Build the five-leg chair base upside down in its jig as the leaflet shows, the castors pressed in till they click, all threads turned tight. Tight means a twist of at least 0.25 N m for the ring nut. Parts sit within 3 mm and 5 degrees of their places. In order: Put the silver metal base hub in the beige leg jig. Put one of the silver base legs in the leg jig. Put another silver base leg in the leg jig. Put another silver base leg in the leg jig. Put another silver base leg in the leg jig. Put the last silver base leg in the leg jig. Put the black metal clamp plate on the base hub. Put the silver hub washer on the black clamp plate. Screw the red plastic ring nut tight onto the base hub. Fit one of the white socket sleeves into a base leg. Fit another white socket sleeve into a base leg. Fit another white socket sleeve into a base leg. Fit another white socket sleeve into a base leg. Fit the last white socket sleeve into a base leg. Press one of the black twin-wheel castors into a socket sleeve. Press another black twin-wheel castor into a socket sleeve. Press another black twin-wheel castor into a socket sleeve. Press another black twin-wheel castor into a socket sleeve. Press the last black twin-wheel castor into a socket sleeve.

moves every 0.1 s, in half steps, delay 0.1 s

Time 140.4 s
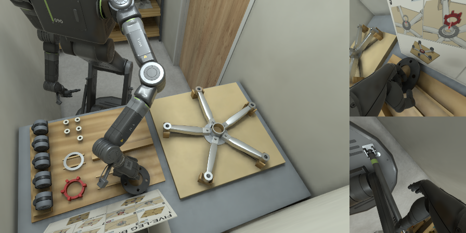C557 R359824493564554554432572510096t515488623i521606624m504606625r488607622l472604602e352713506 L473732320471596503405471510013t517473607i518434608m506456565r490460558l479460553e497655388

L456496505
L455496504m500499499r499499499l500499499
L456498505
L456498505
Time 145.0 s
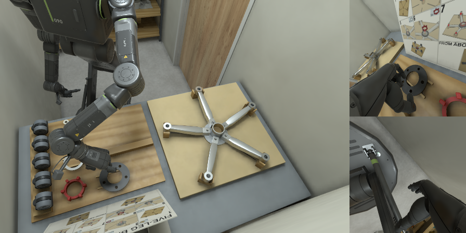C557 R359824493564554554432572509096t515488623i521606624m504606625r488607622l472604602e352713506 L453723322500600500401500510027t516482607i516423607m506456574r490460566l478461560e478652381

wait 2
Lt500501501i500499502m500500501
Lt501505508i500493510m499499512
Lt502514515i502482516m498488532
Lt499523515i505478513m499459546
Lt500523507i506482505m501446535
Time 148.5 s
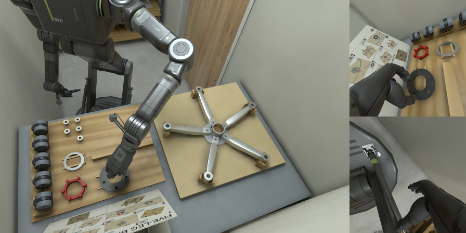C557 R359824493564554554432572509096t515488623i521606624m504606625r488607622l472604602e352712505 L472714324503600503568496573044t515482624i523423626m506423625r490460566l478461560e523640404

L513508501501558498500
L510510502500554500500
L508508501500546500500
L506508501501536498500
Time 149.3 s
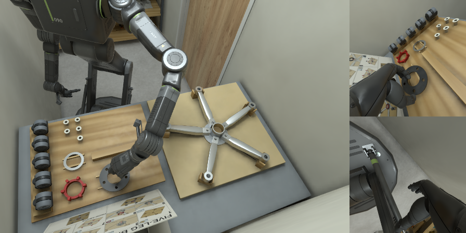C557 R359824493564554554432572509096t515488623i521606624m504606625r488607622l472604602e352712505 L476719325504600501594495532044t515482624i523423626m506423625r490460566l478461560e517648399

hold
hold
L498500499
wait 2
L496510500501500498500
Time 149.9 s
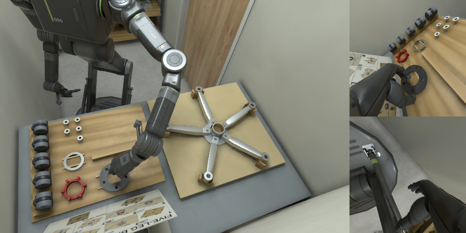C557 R359824493564554554432572509096t515488623i521606624m504606625r488607622l472604602e352712505 L476720324504600501594495533044t515482624i523423626m506423625r490460566l478461560e517648399

L496524500
L496540500e490514493
L496546500e487518490
L497548501
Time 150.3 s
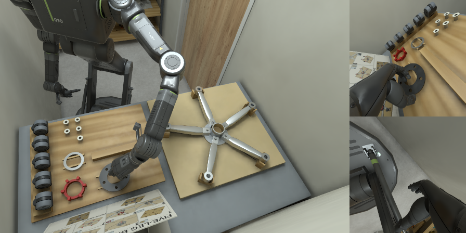C557 R359824493564554554432572509096t515488623i521606624m504606625r488607622l472604602e352713506 L475728325505600502594495533044t515482624i523423626m506423625r490460566l478461560e515651398

L498542499
L497534501
L498522499
L498510499
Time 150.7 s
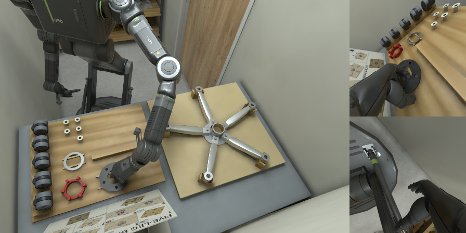C557 R359824493564554554432572509096t515488623i521606624m504606625r488607622l472604602e352713506 L475734325505600502594495533043t515482624i524424625m506424625r490460566l478461560e512655397

hold
Li500499500
hold
Lt500497500i500502500m500502500
Lt500495500i500504500m500505500
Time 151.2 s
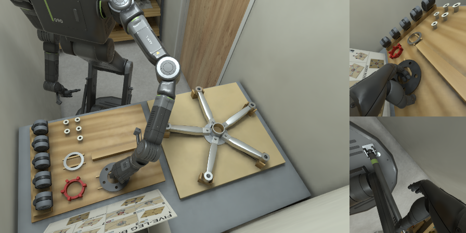C557 R359824493564554554432572509096t515488623i521606624m504606625r488607622l472604602e352713506 L475734325504600501594496533042t515482624i524425625m506424625r490460566l478461560e512656397

Lt500495500
Lt500495500i500504500m500505500
Lt500499500i500504500m500504500
Lt500501500i500505500m500504500
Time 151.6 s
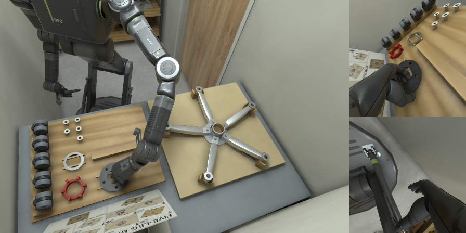C557 R359824493564554554432572509096t515488623i521606624m504606625r488607622l472604602e352713506 L475734324504600501594496533035t515478625i524426625m506430625r490460566l478461560e512656397

Lm500504500
Li500505500m500504500
Li500505500m500505500
L504508502i500506500m500499500
Li500506500
Li500507500
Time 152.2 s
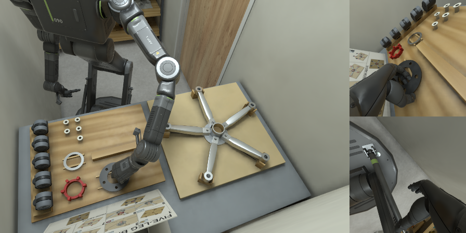C557 R359824493564554554432572509096t515488623i521606624m504606625r488607622l472604602e352713506 L474734324504600501594496533032t515479625i524429626m506435626r490460566l478461560e512656397

Li499507500
Li499508499
Li499509499
Lt500492499i499507498m500503499
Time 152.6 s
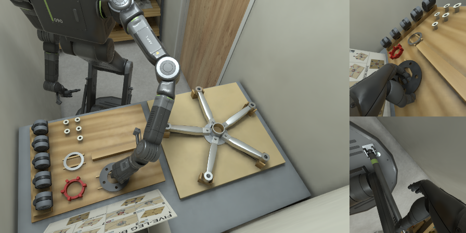C557 R359824493564554554432572509096t515488623i521606624m504606625r488607622l472604602e352713506 L474734324504600501594496533031t515480625i524434626m506433625r490460566l478461560e512656397

Lt502477495i498513496m499509497r500500498l501499498
Lt503465488i497519493m499515494r500500497
L506506502t503463485i497521492m499515493r500500497l501500497
L504498502t503463485i497522492m499516493r500500497l500500497
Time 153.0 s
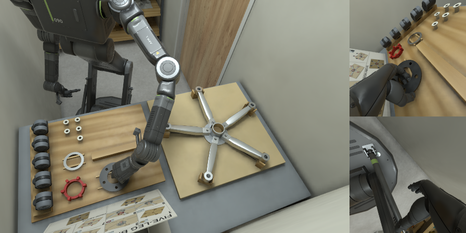C557 R359824493564554554432572509096t515488623i521606624m504606625r488607622l472604602e352713506 L475734325504600501594496533025t516476624i523435626m506435624r490460563l479461557e512656397

L504486502t503464486r500500497
L502468501r500500497l500500498
L504452502501498498500r500500497l501499498
L519436512500488500500
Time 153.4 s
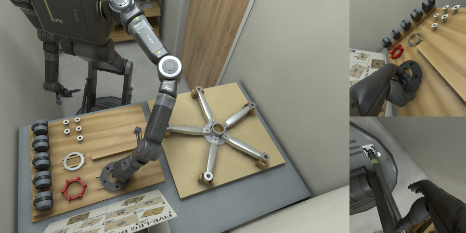C557 R359824493564554554432572510096t515488623i521606624m504606625r488607622l472604602e352713506 L476731325505600502594494533025t514475624i523435626m505435625r490460560l479461555e514654398

L541426527500478500500t505465486m500518491r500499498l500499498e562450547
L572436545500464500500e579448569
L591452557500452500500e583456591
L602464566500448500500r499499499l500499499e578466606
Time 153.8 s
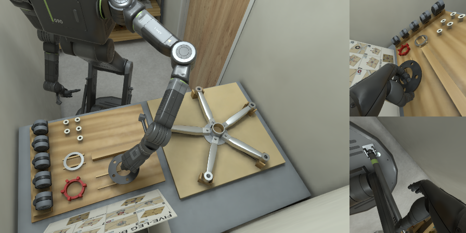C557 R359824493564554554432572509096t515488623i521606624m504606625r488607622l472604602e352713506 L490718334506600504583493556025t514475624i523435626m506434625r490459558l479459552e530643413

L599464563499448502500e564470604
L598470560499446502500
L600472561500446500500m499519491r500499499l500500499
L602472562500446500500
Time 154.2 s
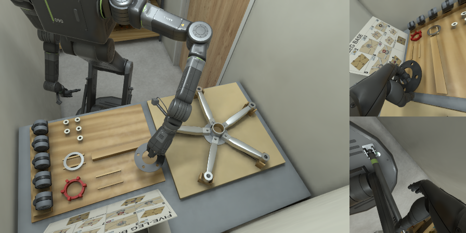C557 R359824493564554554432572510096t515488623i521606624m504606625r488607622l472604602e352713506 L509712346504600505559494580025t514475624i523435626m506434625r490458557l478458552e539638430

L600474561500448500500
L602478562500446500500
L602480562502446501500e511488585
L604484563502446501500e504488580
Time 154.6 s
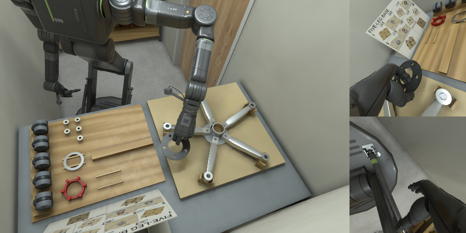C557 R359824493564554554432572509096t515488623i521606624m504606625r488607622l472604602e352713506 L532708360502600506523494597025t514475624i523435626m507435625r490458556l478458551e545634451

L602488562500446500500e500488574
L604492563499446497500e497488566
L604494563501446498500
L603498564500446500500
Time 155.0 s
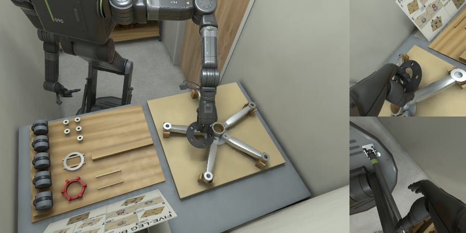C557 R359824493564554554432572509096t515488623i521606624m504606625r488607622l472604602e352713506 L554706374499600507484493598025t514475624i523435626m507435625r490458556l478458551e545632467

L604500563500446500500t506465486r500499500
L593504556501452498500
L580504548499458497500
L560502537499468497500e497504516
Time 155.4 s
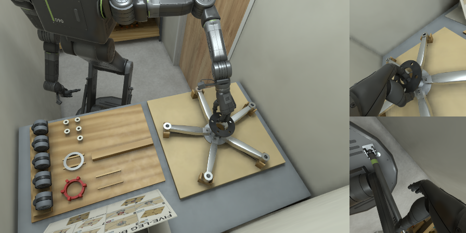C557 R359824493564554554432572509096t515488623i521606624m504606625r488607622l472604602e352713506 L575708387496600507448492585025t514475624i523435626m507435625r490457556l478458551e544629474

L540500524501478498500
L517500512
hold
L496494498498500499500
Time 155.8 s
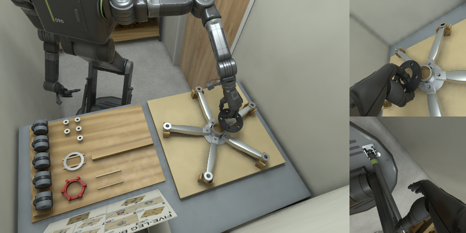C557 R359824493564554554432572509096t515488623i521606624m504606625r488607622l472604602e352713506 L583709392496600506437492577025t514475624i523435626m507435625r490457556l478458551e543629476

L497494497
Lt506466486m498520490
L498496499499500497500
hold
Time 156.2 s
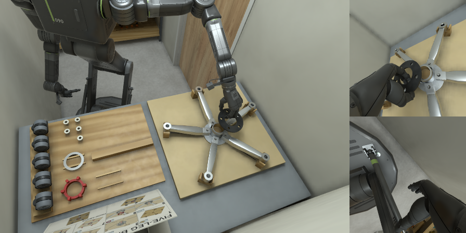C557 R359824493564554554432572509096t515488623i521606624m504606625r488607622l472604602e352713506 L583709392495600506437493577025t515475624i523435626m506435625r490457556l478458551e543629476

L496494498
hold
hold
L488496493501500498500
L477498483503498499500
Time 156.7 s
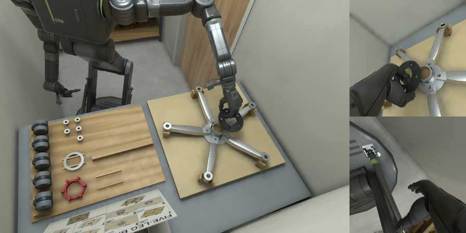C557 R359824493564554554432572509096t515488623i521606624m504606625r488607622l472604602e352713506 L583709392496600506437493577025t516475624i523435626m506435625r490457556l478458551e543629476

L465500476505498498500t503465486i498521492m499518490
L458502471505498498500
L454504469505498498500
L458506471505498498500
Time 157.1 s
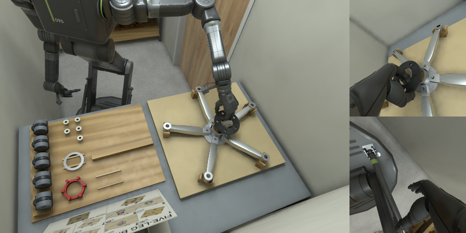C557 R359824493564554554432572509096t515488623i521606624m504606625r488607622l472604602e352713506 L576710387496600509436491576025t516475624i522435626m505435625r490457556l478458551e544629471

L469512480
L482518490
L494516498500500500500t503465487
L498510499
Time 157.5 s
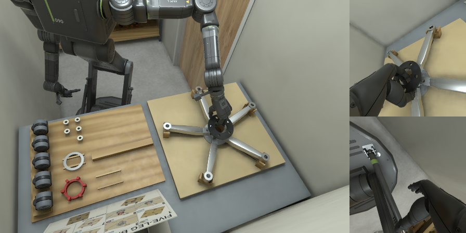C557 R359824493564554554432572509096t515488623i521606624m504606625r488607622l472604602e352713506 L571713384497599512435489575025t516475624i522435626m505435625r490457556l478458551e545630468

L496504500
L493500501499500497500
L492496503497500497500
L493496506493500495500
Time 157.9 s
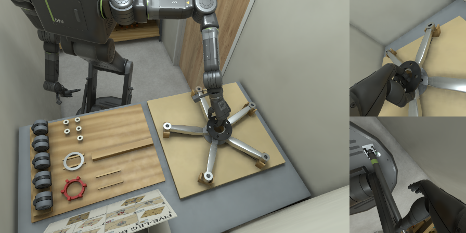C557 R359824493564554554432572509096t515488623i521606624m504606625r488607622l472604602e352713506 L570715384497599512435489575025t515475624i522435626m505435625r490457556l478458551e545630468

Lt502465487i499521493
hold
hold
Lt505464486i497518493m500519490
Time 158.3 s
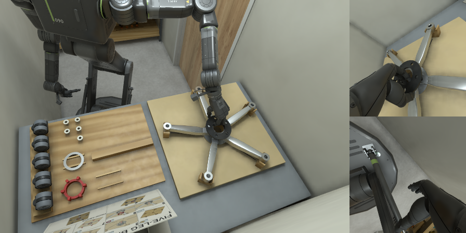C557 R359824493564554554432572509096t515488623i521606624m504606625r488607622l472604602e352713506 L570715385498600509435492576025t513476624i524436626m505435625r490457556l478458551e544630469

hold
L496494498
hold
hold
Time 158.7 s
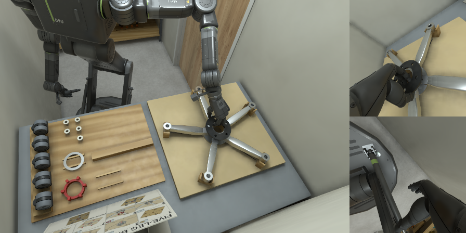C557 R359824493564554554432572509096t515488623i521606624m504606625r488607622l472604602e352713506 L569715385498600509435492576025t512476624i524436626m505435625r490457556l478458551e545630469

hold
L496498498501500498500t503481495i499509497m501510495
Lt501500500i500501500m500501500
Lt500501500i500499500m499499500
Lt500501500i500499500m499499500
L498496499t500501500i500498500m500498500
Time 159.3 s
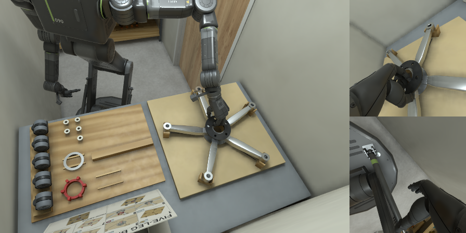C557 R359824493564554554432572509096t515488623i521606624m504606625r488607622l472604602e352713506 L569715385499600510435492576029t512478624i524435626m505433625r490457556l478458551e545630469

Lt500502500i500496500m500497500r500500501l500500501
Lt501504500i500492499m501493500r500503503l500501504
Lt502502500m501495500r500503504l500501503
Lt502500500r500500505l501502505
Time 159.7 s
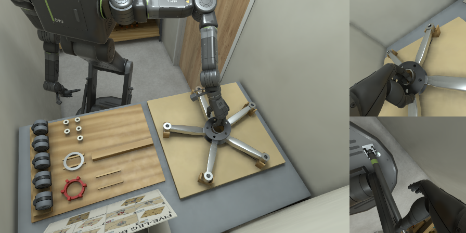C557 R359824493564554554432572509096t515488623i521606624m504606625r488607622l472604602e352713506 L569715385499600509435492576035t512480624i524430626m505429625r490458557l478459552e545630469

Lt502499500i500499500r500500504l501500503
Ll500500503
Lr500500502l500500502
Lr500500502
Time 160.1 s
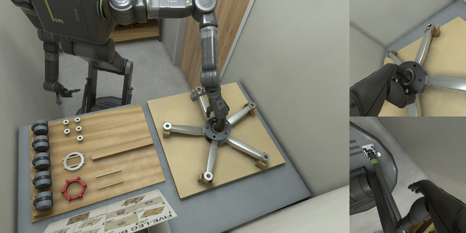C557 R359824493564554554432572509096t515488623i521606624m504606625r488607622l472604602e352713506 L569715385499600510435492576039t515480624i524426625m506427625r490459564l478460558e545630469

Lr500500502
Lr500500502l501500501
L502498496m501500500
L508498491
L513498486l500501500
L517500481
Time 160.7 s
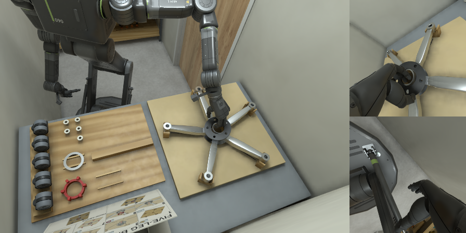C557 R359824493564554554432572509096t515488623i521606624m504606625r488607622l472604602e352713506 L571715384499600509435492576039t515480624i524426625m507427625r490459566l479460559e545630467

L519502482
L518502488
L514500493
L508498497
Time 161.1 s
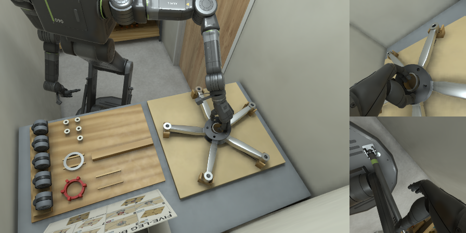C557 R359824493564554554432572509096t515488623i521606624m504606625r488607622l472604602e352713506 L575716381499600510435492576039t515480624i524426625m507427625r490459566l479461559e545631464

L505498498
L504498500
L504498500
L503498499
